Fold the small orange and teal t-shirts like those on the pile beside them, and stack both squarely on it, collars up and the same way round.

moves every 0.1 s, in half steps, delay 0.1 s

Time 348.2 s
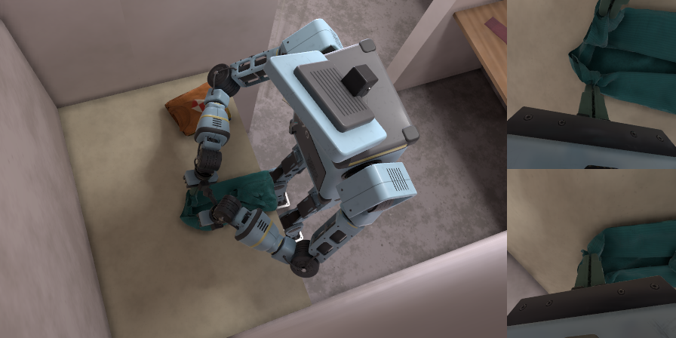C568 R487900383474593476589533531002e510847472 L497900355464593502589534531002e584864318

R500500500499500502500
hold
hold
hold
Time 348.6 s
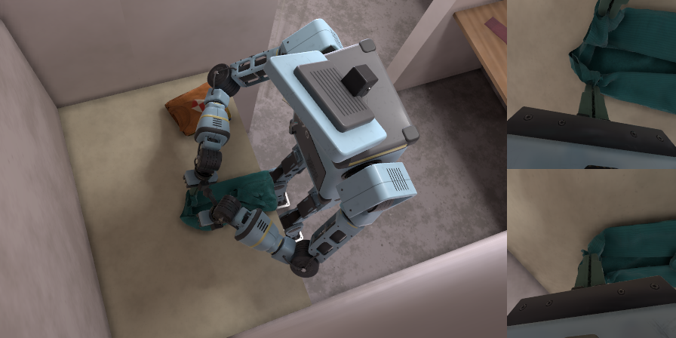C568 R487900383473593476589534531002e510847473 L497900355464593502589534531002e584864318

R486508495502500494500 L485508497502500494500
R473514489505500489500 L468514493505500486500
R467518487505500486500 L462516491506500485500
R469520489506498485500 L466518494507500486500
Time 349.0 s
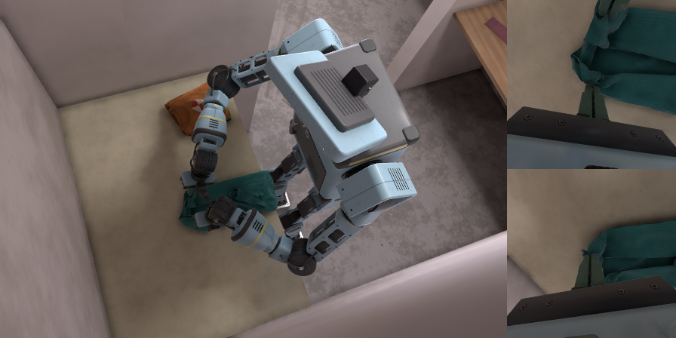C568 R483902381479595478591528532002e510845468 L493902354470595504591527532002e577861320

R473520489505498486500 L471518497507500486500
R475518490505500486500 L472518498505500486500
R476522493505500486500 L472520498505500486500
R477522491503500488500 L472520498505500486500
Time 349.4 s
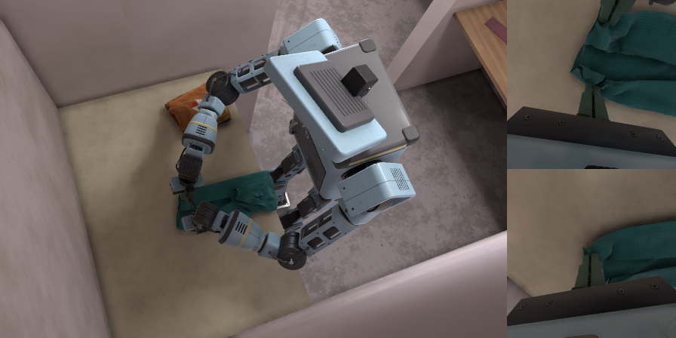C568 R477907379490598482593516533002e510844460 L486906353481598508593515533002e569857325

R478522493503500488500 L474522499503498488500
R480524494505500489500 L477522501503498488500
R483526493505500489500 L479524503505500489500
R485524494503500488500 L482522502505500489500
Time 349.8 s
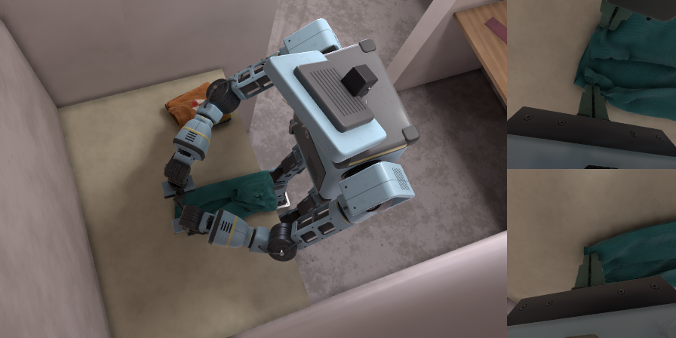C568 R473911378498599484594507534002e510842452 L481910353490599511594506534002e562853330

R492514497503500492500 L489514502
R498504499
hold
hold
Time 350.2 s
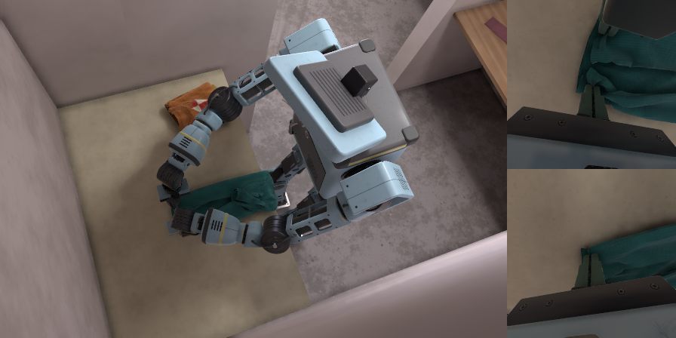C568 R471914377504599487594501534002e512840445 L479913354495599513594501534002e557849334

hold
L498500499501500498510
L498500499501500498518
L497498501
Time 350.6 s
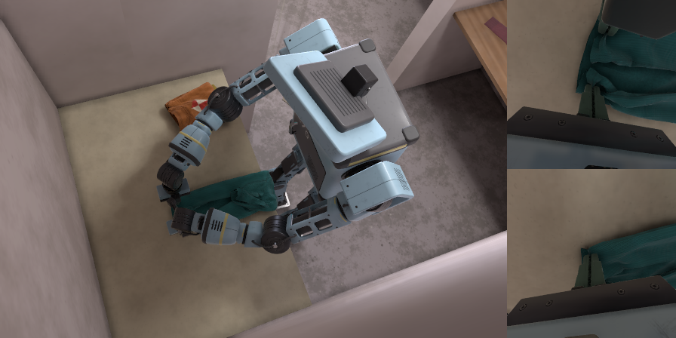C568 R471914377504599487594501534002e512840445 L478913353495599513594500534014e557849334

L497496501500500500510
hold
L498496499498500499500
L499494497497500498500
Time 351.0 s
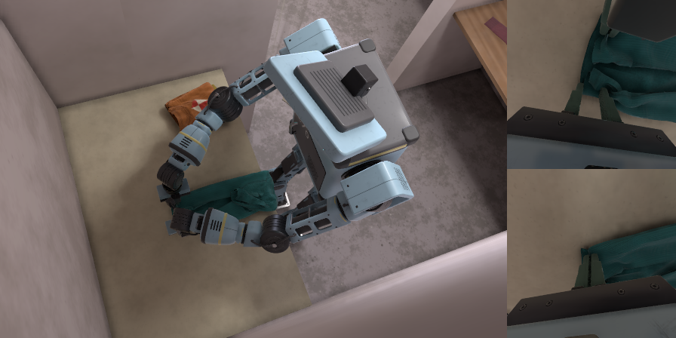C568 R471914377504599487594501534002e512840445 L478912354495599513594500533030e556848334

L499490494494500498500
L501488491492500497500
L502486487492500497503
L501486484492500497503
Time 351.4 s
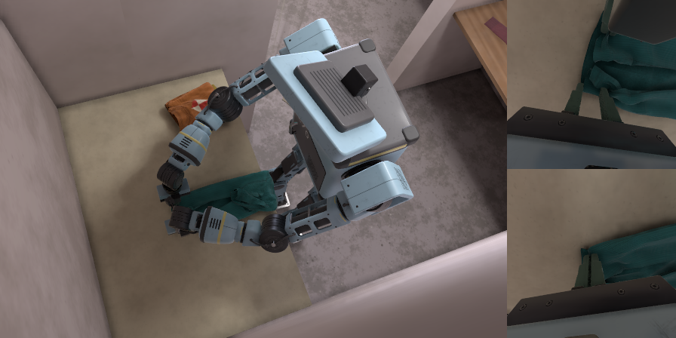C568 R471914377504599487594501534002e512840445 L478910352497600509594500533032e555847334

L501486484494500498500
L502490489
L502498497498500499500
hold
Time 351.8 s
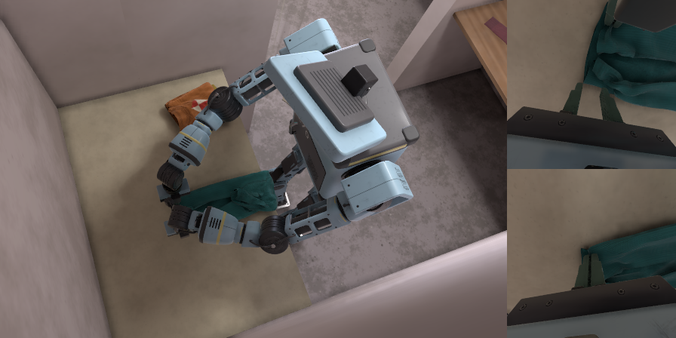C568 R471914377504599487594501534002e512840445 L478907349498600505594500533033e555846333

L500500500
L500500500
L502508501
L502518504502502501500
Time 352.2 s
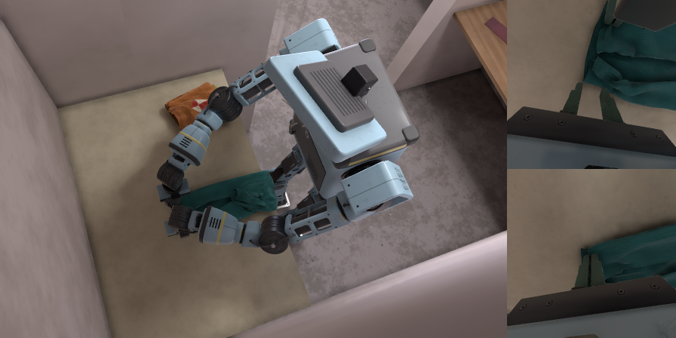C568 R471914377504599487594501534002e512840445 L478908349499600505594500534033e555846333

L502522504
L502522504503500499500
L502520504
L502518504502500501500
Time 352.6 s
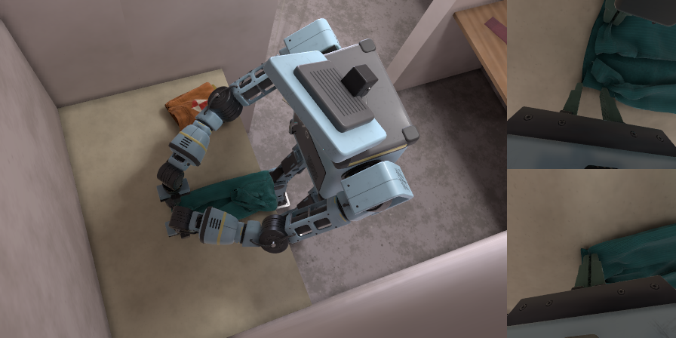C568 R471914377504599487594501534002e512840445 L479912350499600506594499533033e556847335

L501512503501500503497
hold
L499500497500500500500
L500500500
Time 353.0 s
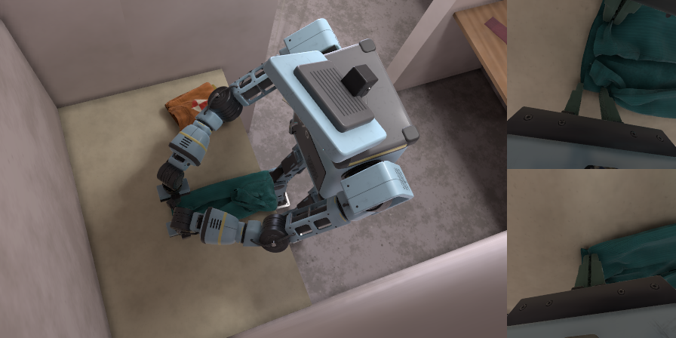C568 R471914377504599487594501534002e512840445 L479914351498600507594500533030e556848335

L500500500
hold
L500500500500500500503
hold
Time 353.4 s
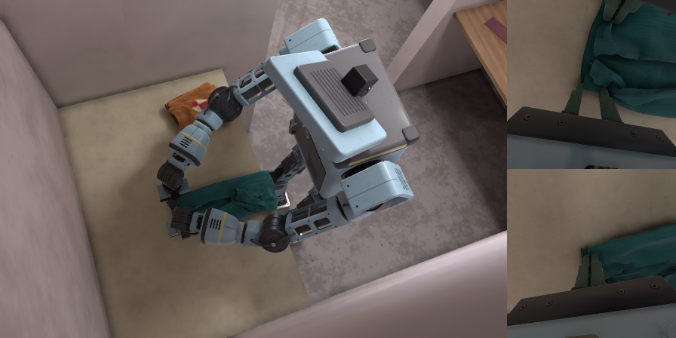C568 R471914377504599487594501534002e512840445 L479914350498600507594500533031e556848335

L500500500500500500497
hold
L500500500500500500490
hold
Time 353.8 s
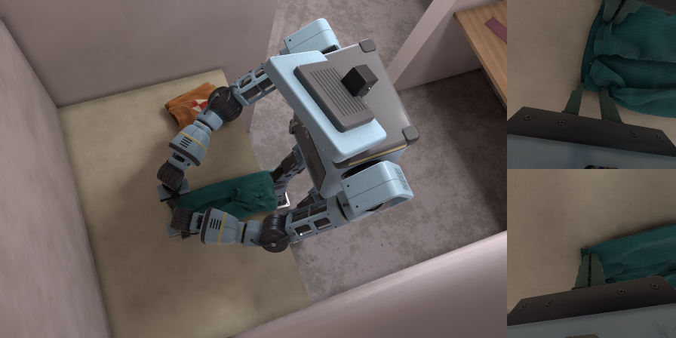C568 R471914377504599487594501534002e512840445 L479914350498600507594500533023e556848335

L500504500500500500510
L500506500
L500506500
L500508500
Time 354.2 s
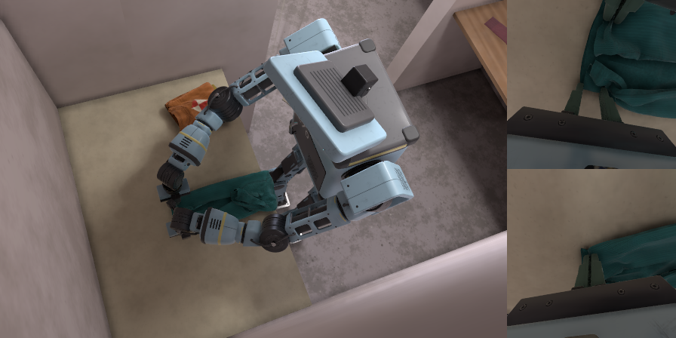C568 R471914377504599487594501534002e512840445 L479915351498600507594500533032e556848335

hold
hold
hold
L500506500500500500492
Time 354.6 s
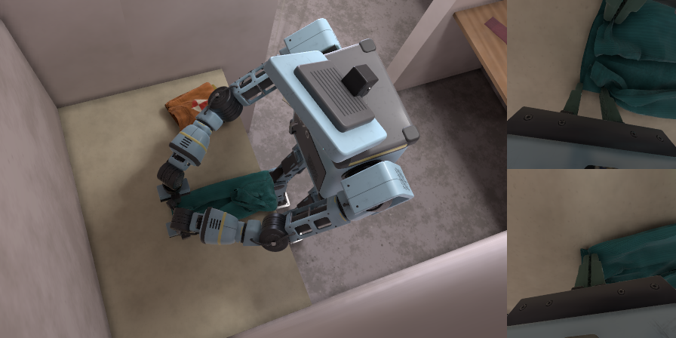C568 R471914377504599487594501534002e512840445 L479915351498600507594500533032e556848335

L503506499
L504506501500500500490
L507506500
L508506498498500499490
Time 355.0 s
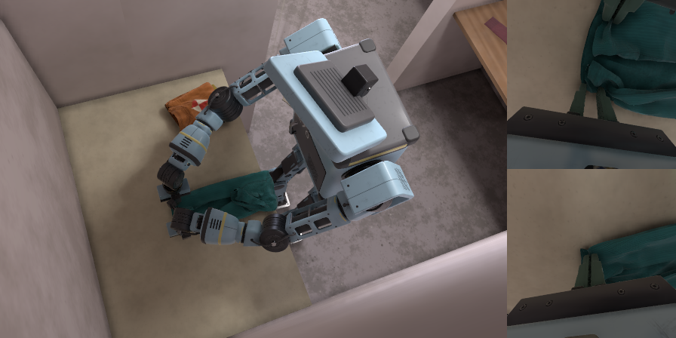C568 R471914377504599487594501534002e512840445 L480915351498600507595500533020e556849335

L508506498498500499490
L508506498500500500497
L508508498
L508508498500500500495
